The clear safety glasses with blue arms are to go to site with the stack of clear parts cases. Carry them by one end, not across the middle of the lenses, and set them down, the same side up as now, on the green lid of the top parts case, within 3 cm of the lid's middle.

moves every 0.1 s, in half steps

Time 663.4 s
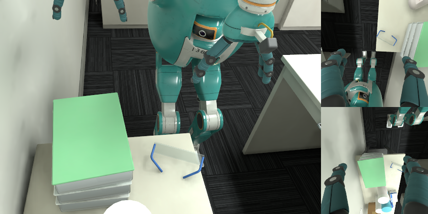C545 R463575398499600500599501516126t500425646i512574647m488574647e536535400 L541586361500600500401500484126t500575645i512426647m488426647e603540401

Lt500499500i500501500m500501500
R498496512 L498510499502498501500t500491500i500509500m500509500
R496490532 L496526499502492501500t500488500i500512500m500512500
R493484548 L493544496508480502500t500489500i500511500m500511500
R491480554 L491560495513464504500t500491500i500511500m500511500
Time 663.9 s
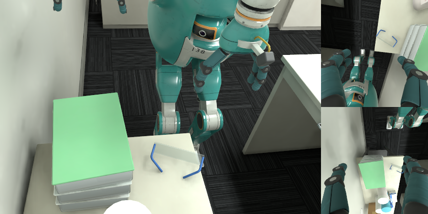C545 R462573405499600500599501516126t500425646i512574647m488574647e535532402 L540593361499600505404500474107t500563646i512438647m488438647e602543400

R491482547 L492572493517452506500t500493500i500511500m500511500
R494486538 L492580491518446508500t500494500i500511500m500511500
R496492524 L492582491517444512500t500494500i500511500m500511500
L492582493517442514500t500494500i500511500m500511500
R499500502 L492582493516442516500t500493500i500511500m500511500
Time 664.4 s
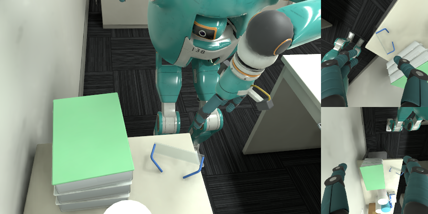C545 R461570412499600500599501516126t500425646i512574647m488574647e534527405 L537612359486598516426500433084t500554646i512453647m488453647e605557395

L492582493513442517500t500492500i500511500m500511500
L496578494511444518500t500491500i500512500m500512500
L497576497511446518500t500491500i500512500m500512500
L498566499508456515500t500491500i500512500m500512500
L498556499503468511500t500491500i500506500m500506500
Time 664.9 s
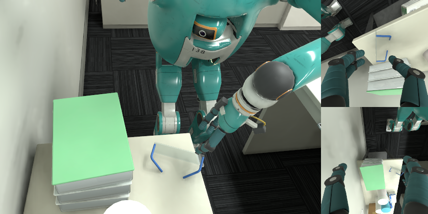C545 R461570412499600500599501516126t500425646i512574647m488574647e534527405 L535633358463592514467501406055t500542646i512469647m488469647e617570394

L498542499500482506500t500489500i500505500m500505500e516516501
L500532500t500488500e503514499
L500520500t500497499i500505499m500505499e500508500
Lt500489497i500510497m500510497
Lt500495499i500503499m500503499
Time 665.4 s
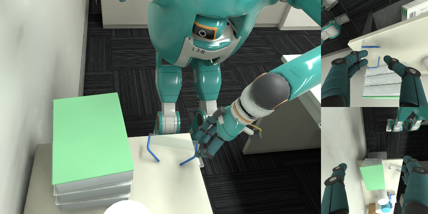C545 R461570412499600500599501516126t500425646i512574647m488574647e534527405 L535640358460591511474500403032t500528645i512479645m488479645e619573394

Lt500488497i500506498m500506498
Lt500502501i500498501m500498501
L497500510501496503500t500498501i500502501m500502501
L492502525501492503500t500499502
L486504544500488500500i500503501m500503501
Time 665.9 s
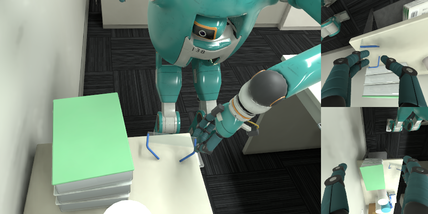C545 R461570412499600500599501516126t500425646i512574647m488574647e534527405 L534640362458590509478500402025t500523645i512481646m488481646e620573394

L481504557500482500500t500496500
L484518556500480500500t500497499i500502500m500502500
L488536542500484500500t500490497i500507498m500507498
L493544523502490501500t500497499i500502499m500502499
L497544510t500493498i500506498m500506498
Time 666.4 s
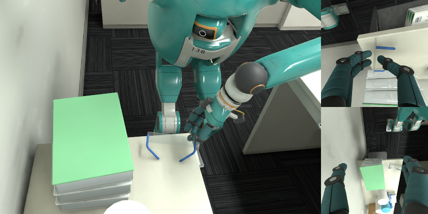C545 R461570412499600500599501516126t500425646i512574647m488574647e534527405 L530648372457590504492501400012t500515644i512486645m488486645e622571395

L499538502500498500500t500503502i500497501m500497501
L500528500
L500516500
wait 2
L500500500t500499500
Lt500495500i500504500m500504500
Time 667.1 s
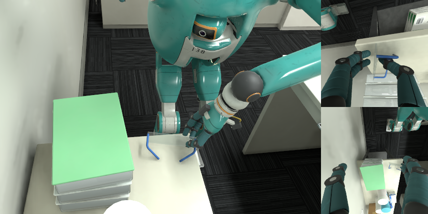C545 R461570412499600500599501516126t500425646i512574647m488574647e534527405 L530653373457590503493500400017t500518646i512483646m488483646e622574395

hold
Lt500495500i500504500m500504500
Lt500495500i500505500m500505500
Lt500495500
Lt500495500i500505500m500505500
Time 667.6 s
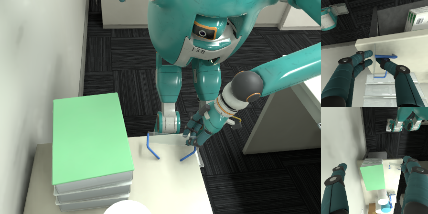C545 R461570412499600500599501516126t500425646i512574647m488574647e534527405 L530653373457590503493500400006t500511646i512488646m488488646e622574395

Lt500495500i500505500m500505500
Lt500499500i500501500m500505500
Lt500495497i500503498m500503498
Lt500488494i500509496m500508496
Lt500481489i500514493m500512493
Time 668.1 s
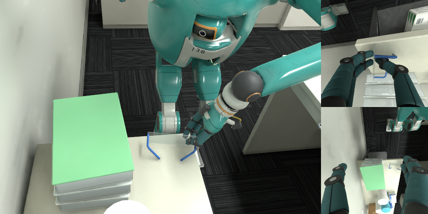C545 R461570412499600500599501516126t500425646i512574647m488574647e534527405 L530653373457590503493500400000t500508645i512491646m488491646e622574395

Lt500481490m500513494
Li500514494m500514494
hold
hold
L500486500
L500468500
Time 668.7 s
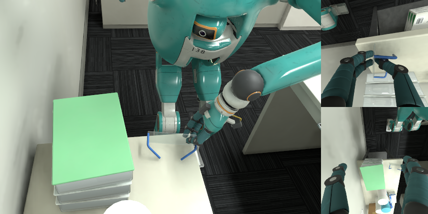C545 R461570412499600500599501516126t500425646i512574647m488574647e534527405 L530651373457590503493500400000t500507645i512491646m488492646e622574395

L500446500
L500432500
L500414500500498500500e508448507
L500402500502494501500e505436510
L497394501502490501500e504436512
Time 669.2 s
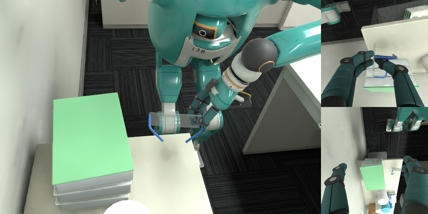C545 R461570412499600500599501516126t500425646i512574647m488574647e534527405 L530629372457590502496501400000t500507645i512491646m488492646e624562396

L492396499502486501500
L473402498502484501500
L451410490502484501500
L427436486503484499500
L406460484503484499500
